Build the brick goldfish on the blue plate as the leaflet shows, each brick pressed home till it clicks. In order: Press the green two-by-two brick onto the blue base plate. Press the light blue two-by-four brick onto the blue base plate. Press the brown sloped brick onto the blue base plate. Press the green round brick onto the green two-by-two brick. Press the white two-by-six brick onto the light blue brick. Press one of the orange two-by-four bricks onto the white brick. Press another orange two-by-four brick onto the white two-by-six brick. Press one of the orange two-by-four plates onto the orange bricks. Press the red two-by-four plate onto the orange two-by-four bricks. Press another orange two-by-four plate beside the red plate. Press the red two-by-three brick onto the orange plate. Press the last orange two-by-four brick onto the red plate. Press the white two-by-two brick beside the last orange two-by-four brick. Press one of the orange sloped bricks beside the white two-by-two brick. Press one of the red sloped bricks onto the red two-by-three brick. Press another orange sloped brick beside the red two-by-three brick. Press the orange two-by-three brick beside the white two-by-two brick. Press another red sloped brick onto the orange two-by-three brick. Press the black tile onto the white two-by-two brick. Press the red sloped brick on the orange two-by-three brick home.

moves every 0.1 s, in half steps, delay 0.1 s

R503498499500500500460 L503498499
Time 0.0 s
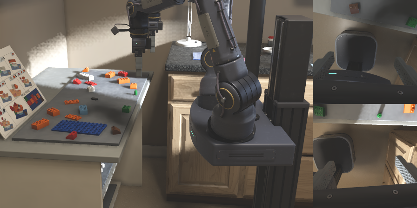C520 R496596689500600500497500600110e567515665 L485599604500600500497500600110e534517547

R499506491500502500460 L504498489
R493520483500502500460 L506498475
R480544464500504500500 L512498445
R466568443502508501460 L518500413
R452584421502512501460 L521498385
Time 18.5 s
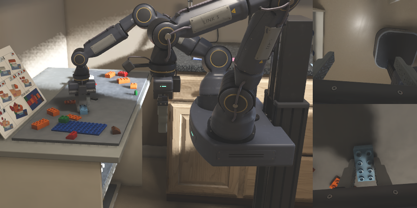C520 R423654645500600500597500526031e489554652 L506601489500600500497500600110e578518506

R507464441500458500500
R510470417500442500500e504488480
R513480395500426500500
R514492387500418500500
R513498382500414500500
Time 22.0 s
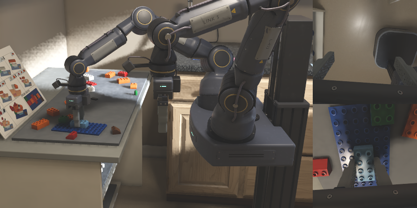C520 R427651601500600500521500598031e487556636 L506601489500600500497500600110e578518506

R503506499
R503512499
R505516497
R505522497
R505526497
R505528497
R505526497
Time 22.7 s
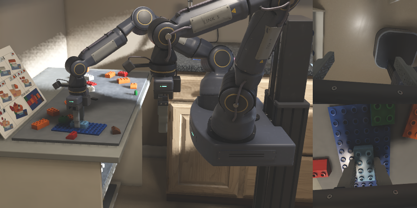C520 R427652601499600501521500598031e486556636 L506601489500600500497500600110e578518506

hold
hold
R505512497
R503502499498500499510
R503500499
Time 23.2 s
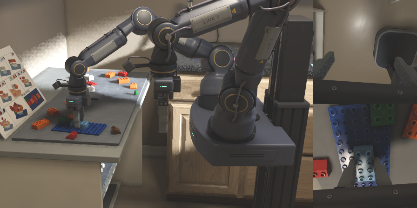C520 R427652601500600500521500598031e487556636 L505601488500600500497500600110e578518506

hold
hold
hold
hold
R502496501
hold
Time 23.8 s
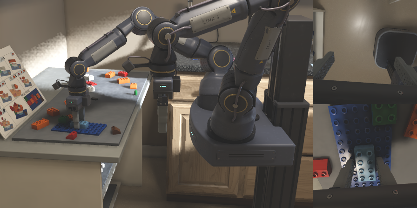C520 R427652600500600500521500598041e487556636 L506601488500600500497500600110e578518506

hold
hold
R501486503
R502472501500498500503
R509460499500496500500
R522460497500494500500
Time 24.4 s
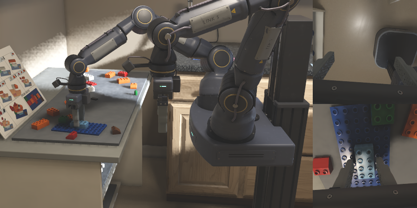C520 R427649600500600500520501598041e488554636 L506601488500600500497500600110e578518506

R547470492500484500500
R572486486500474500500e527460515
R600496478502464501500e532454517
R616498475502460501500
R613498476500460500500
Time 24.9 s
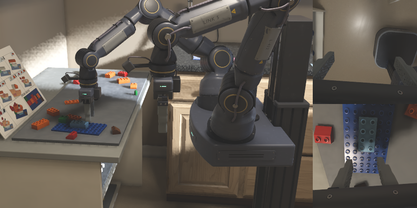C520 R444644596499600500500500600044e496542640 L506601488500600500497500600110e578518506

R601500480500464500500
R569500487501474498500
R547498490501484498500
R522498497
R509500499500498500500
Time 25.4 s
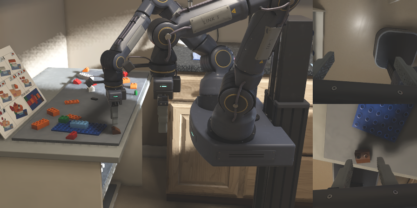C520 R463644592499600501476499597044e501536640 L505601488500600500497500600110e578518506

R502500501
hold
R501500503
R500510500498500499500
R498520499
R500532500
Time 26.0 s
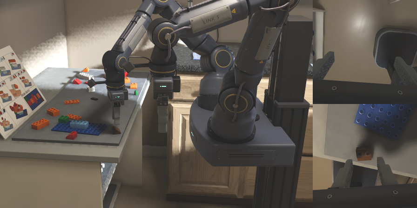C520 R463645592500600500475500597044e500537640 L506601488500600500497500600110e578518506

R502538501
R502534501
R502524501498500499460
R502512501498502499460
R501506503500502500460
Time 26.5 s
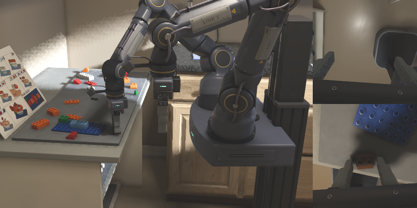C520 R463653592500600499475501597044e497541638 L505601488500600500497500600110e578518506

hold
R502500501500500500469
hold
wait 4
R489486501500508500500
R473474498500520500500
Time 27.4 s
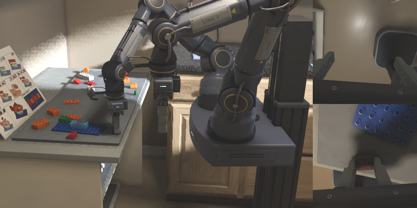C520 R463654592500600500476500597031e497541637 L506601488500600500497500600110e578518506

R446466493500538500500
R428468489502550501500
R427478491502550501500
R441492493501542503500
R467506498499524502500
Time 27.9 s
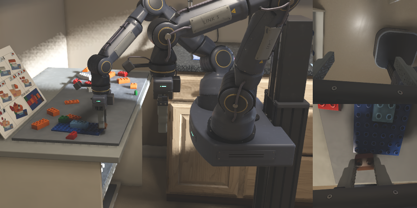C520 R448647589501600500512499599031e494544633 L505601488500600500497500600110e578518506

R485512499499510502500
R497510501
hold
R502500501500500500500
hold
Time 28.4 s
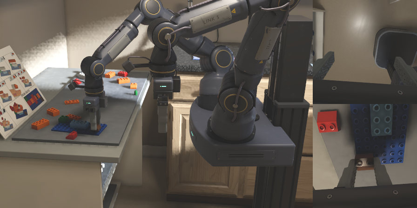C520 R445649589500600500520500598031e493546631 L506601488500600500497500600110e578518506

hold
R504504501500502500500
R504510499500504500500
R504512499
R502510501
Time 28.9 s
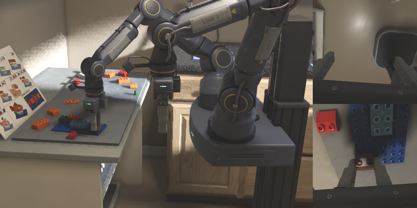C520 R445651589500600500522500598031e493547631 L506601488500600500497500600110e578518506

hold
hold
hold
R499502504
hold
hold
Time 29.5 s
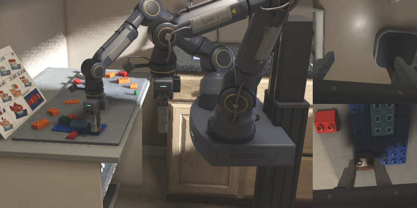C520 R445651589500600500522500598031e493547631 L505601488500600500497500600110e578518506

hold
R501506503
R501510503
R501514503
R501518503
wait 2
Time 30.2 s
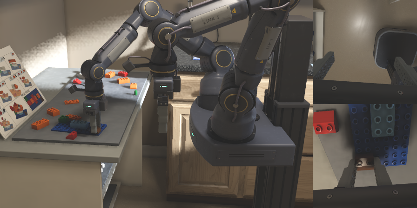C520 R445652589500600500522500598031e492547631 L506601488500600500497500600110e578518506

R501506503500500500500
R501500503500500500510
R501498503
hold
hold
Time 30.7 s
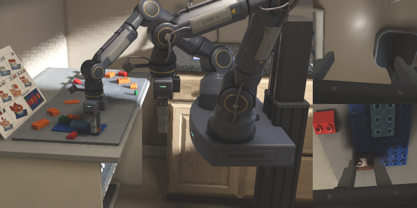C520 R445652589500600500522500598037e492547631 L505601488500600500497500600110e578518506

R501498503
hold
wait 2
R501484503e501496509
R503466505500500500486e508486515
R506442521
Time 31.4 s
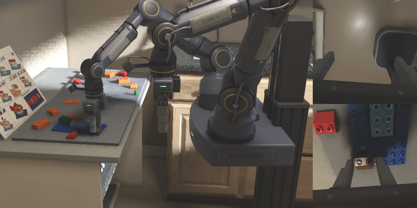C520 R445649589500600500522500598041e493546632 L505601488500600500497500600110e578518506

R514430542500498500500
R521440576499496502500
R530462607500492500500
R536484628500492500500
R537494632500492500500
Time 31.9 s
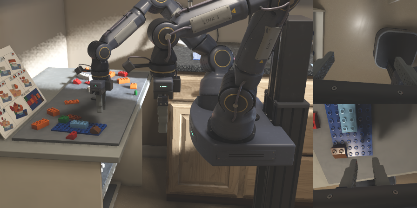C520 R450637609499600500517500599027e503534648 L506601488500600500497500600110e578518506

R539500637501492498500
R538500636501492498500
R538500634500492500500
R538498634500492500500
R538498634500492500500e554492562
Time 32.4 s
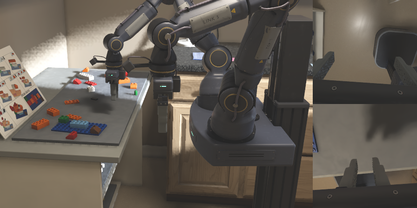C520 R459637644500600500510501599027e517529666 L506601489500600500497500600110e578518506

R538500634501492498500
R538500634500492500500
R538498634500492500500
R538498634502492501500
R537500630502492501500
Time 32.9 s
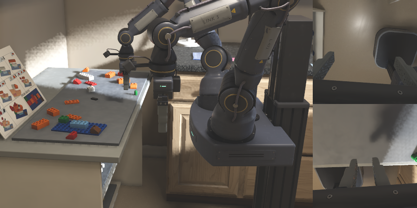C520 R469637679500600499503501600027e529528678 L506601489500600500497500600110e578518506

R534510627502492501500
R532520609500494500500
R523530579501496498500
R517532552
R508520521502498501500
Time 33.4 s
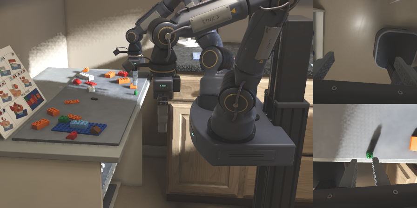C520 R475643703500600499498501600027e531532685 L505601489500600500497500600110e578518506

hold
hold
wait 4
R501498498
hold
hold
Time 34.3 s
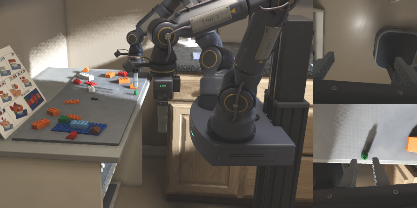C520 R475644704500600500498500600027e531532686 L505601489500600500497500600110e578518506

hold
R502510501
R503522499
R503534499
R503538499
R502534501
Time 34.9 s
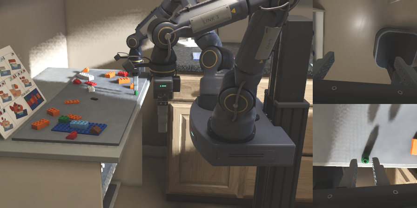C520 R475650704500600500498500600027e528535687 L505601489500600500497500600110e578518506

R502524501500500500474
R502512501
R502504501
hold
R503500499
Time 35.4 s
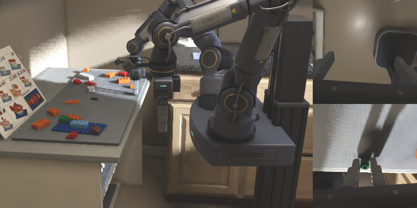C520 R476654704500600500498500600015e526537688 L506601489500600500497500600110e578518506

hold
hold
R494484487500498500500
R485468470
R471450442500496500500
R459444419500496500500
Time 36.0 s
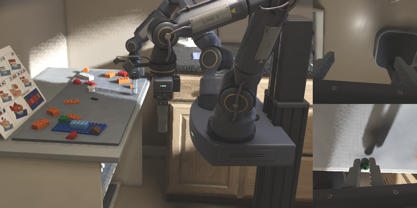C520 R473650700500600500497500600015e526534685 L505601489500600500497500600110e578518506

R447458398500494500500e483488469
R440478386498494499500
R437494383498494499500
R436498380500492500500
R437498383500492500500
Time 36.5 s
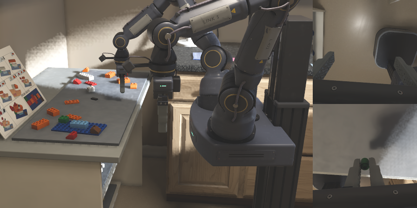C520 R458643673501600500491500600015e517534676 L505601489500600500497500600110e578518506

R437498383499494502500
R439498383499494502500
R439500385499494502500
R442498393500494500500
R451500406500494500500
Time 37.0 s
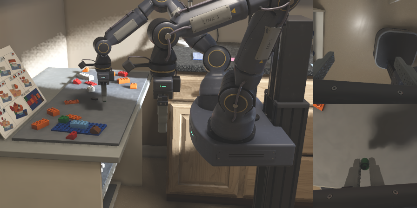C520 R442643642500600500485500599015e502540662 L505601489500600500497500600110e578518506

R464498429
R478498457499498502500
R491498482
R499500496
hold
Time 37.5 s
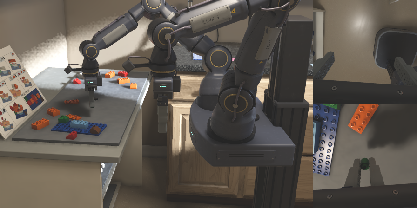C520 R435643629500600500483500599015e497544656 L506601489500600500497500600110e578518506

hold
hold
hold
R503498503
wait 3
B500499502
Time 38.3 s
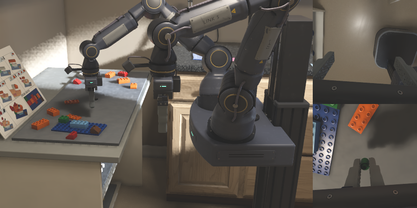C520 R435643629500600500483500599015e497544656 L506601489500600500497500600110e578518506

B502493509
B505481523
B510467539
B514454554
B517445565
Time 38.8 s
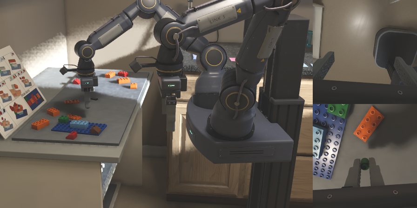C520 R428642626500600500473500596015e486544659 L512601493500600500487500599110e582518518

B518442570
B519440572
B518443567
B515450559
B512459550
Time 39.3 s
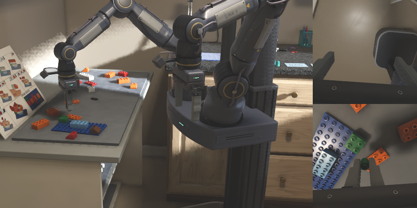C520 R411643618500600500451500587015e460544663 L525601509500600500464500593110e587518550

B508473533
B504485517
hold
hold
hold
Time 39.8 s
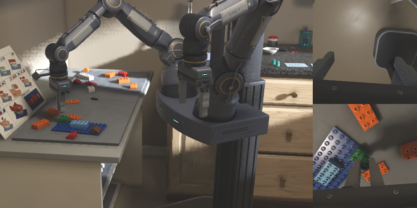C520 R407643615500600500445500584015e454543664 L528601513500600500458500591110e588518558

hold
R501508504
R503512505
R503510503
hold
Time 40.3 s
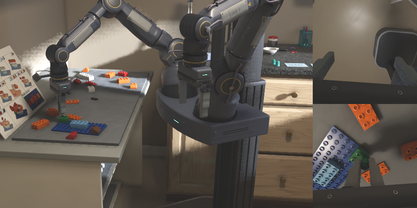C520 R407644615500600500445500584015e453544663 L528601513500600500458500591110e588518558

hold
hold
R501504503500502500500
R501508503
R502510501
R500508500
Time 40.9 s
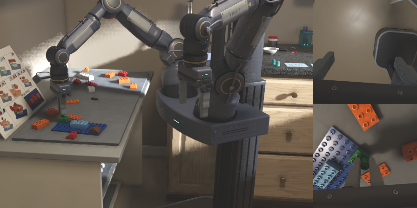C520 R407646615500600500446500584015e453545663 L528601513500600500458500591110e588518557

hold
R501502503
hold
hold
R501508503
R501514503
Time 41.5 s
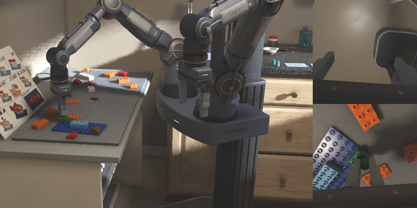C520 R407647615500600500446500584015e453545663 L528601513500600500458500591110e587518557

hold
hold
R501504503
R501500503500500500510
R501498503
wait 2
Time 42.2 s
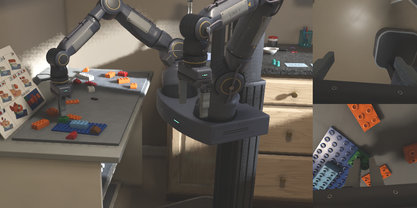C520 R407647615500600500446500584015e452545663 L528601513500600500458500591110e587518557

hold
hold
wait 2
R502484501
R501468503500500500519
R501458504
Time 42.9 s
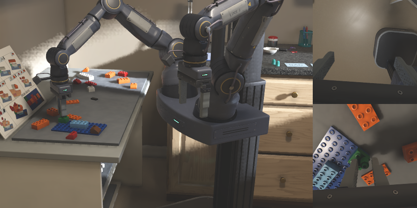C520 R407644615500600500446500584025e453544663 L528601513500600500458500591110e588518557

R501464511500502500500
R501478536500508500500
R499492567500516500500
R498500602500524500500
R499500626500530500500
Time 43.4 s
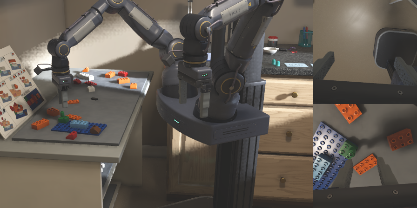C520 R407640628500600500455500589044e457539671 L528601513500600500458500591110e588518557

R498498642500534500500
R497498644500534500500
R498498642500534500500
R500498643500534500500
R499498645500534500500
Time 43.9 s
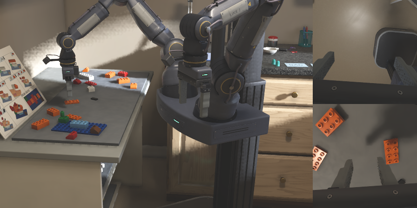C520 R406640664500600500484500599044e464534688 L528601513500600500458500591110e587518557

R497500644500534500500
R498500642500534500500
R498500642502532501500e513508551
R497498644502532501500
R498498642500534500500
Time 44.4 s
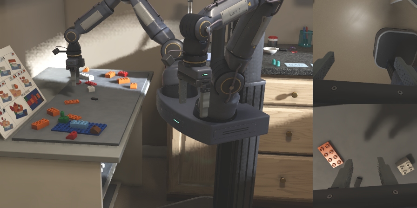C520 R405640702500600500514500599044e468535701 L528601513500600500458500591110e587518557

R498498642500534500500
R500498643502534501500
R499498645502534501500
R498500640500534500500
R498500640499534502500
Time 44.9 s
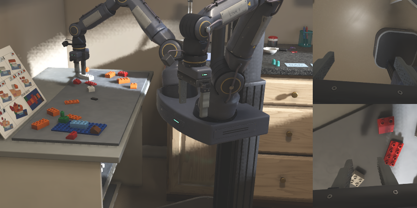C520 R404640738500600500543500590044e467542712 L528601513500600500458500591110e587518557

R498500642501534503500
R500500635502532501500
R499504618500528500500
R499514586500520500500
R500524557502512501500
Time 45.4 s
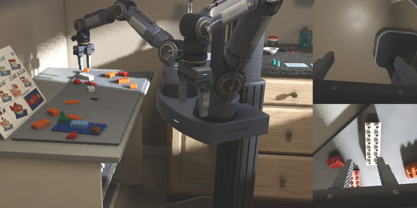C520 R404641770500600500565500576044e462560724 L527601513500600500458500591110e587518557

R501518523
hold
R500496500
hold
hold
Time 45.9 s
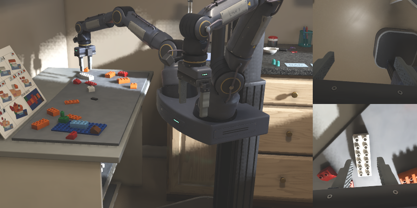C520 R403644773500600500567500575044e461564725 L527601513500600500458500591110e587518557

hold
hold
R503496499
R501496498
R501496498
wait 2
R503508497500502500500
R504520493
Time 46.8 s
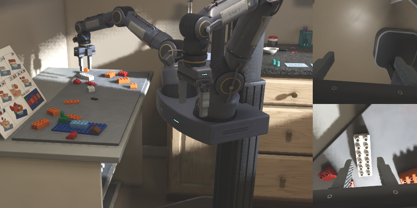C520 R403644773500600501567500575044e461564725 L527601513500600500458500591110e587518557

R502532492
R501536496
R503534499
R504524499499500502460
R502512501499500502460
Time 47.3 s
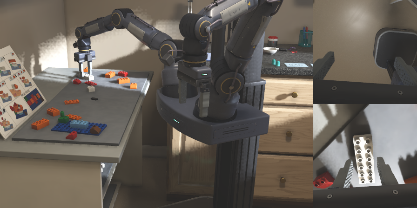C520 R403652772500600500567500574044e460567725 L527601513500600500458500591110e587518557

R503504499500500500460
hold
R503498499500500500468
hold
hold
hold
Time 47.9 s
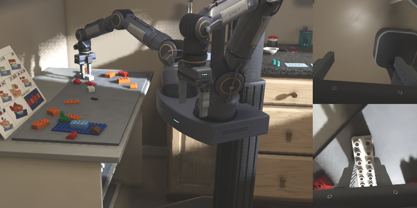C520 R403654772500600500567500574031e460568726 L527601513500600500458500591110e587518557

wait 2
R503482484
R506464462500498500500
R511444428500494500500
R517438396500490500500
R520456374500488500500
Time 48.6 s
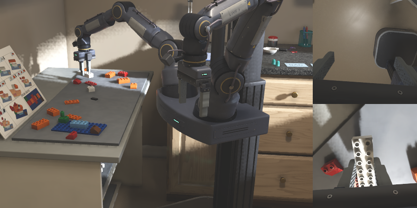C520 R405645759499600500564500577031e464552719 L527601513500600500458500591110e587518557

R521480364500488500500
R521494358498488499500
R523496358498488499500e524448457
R523498360498488499500
R521498358500488500500
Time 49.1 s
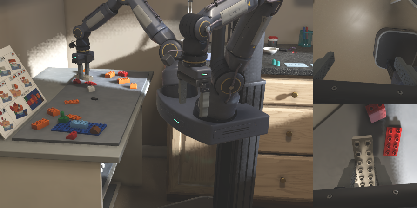C520 R410642722499600500556500583031e470535706 L528601513500600500458500591110e587518557

R521498359501488498500
R522498356498486499500
R521498358498486499500
R521498358500488500500
R522498356500488500500
